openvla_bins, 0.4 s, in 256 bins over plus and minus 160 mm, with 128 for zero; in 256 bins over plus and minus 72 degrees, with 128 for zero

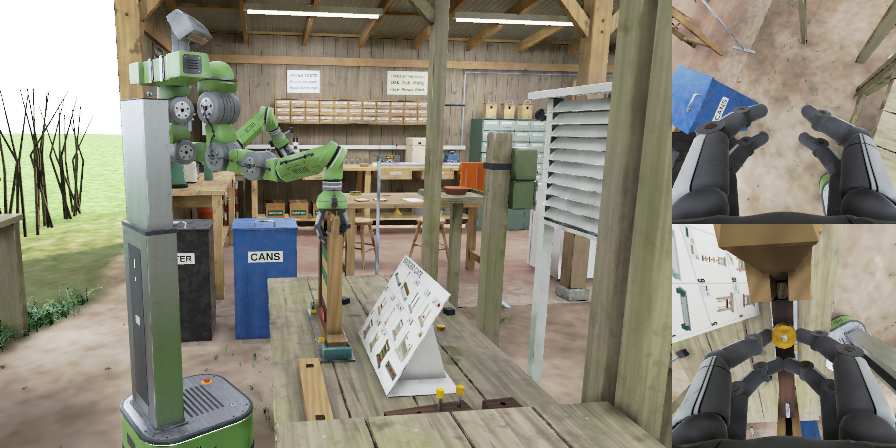R -14 45 1654, -1 98 18, -99 1 -11, 21, tips 18 -18 146, 18 19 146, -18 6 142, -18 -7 142. L -231 -317 2628, 37 73 58, 48 38 -79, 37, tips 18 27 147, 18 -26 146, -18 -26 146, -18 26 146. Base. Camera 1364, 1 -98 -18

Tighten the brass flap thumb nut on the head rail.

136 129 126 127 191 139 15 128 124 129 128 135 131 128 135 130 128 122 130 128 128 128 128 128 128 74 128 128 128 128 128 128 128 128 128 128 128 128 128 128 128
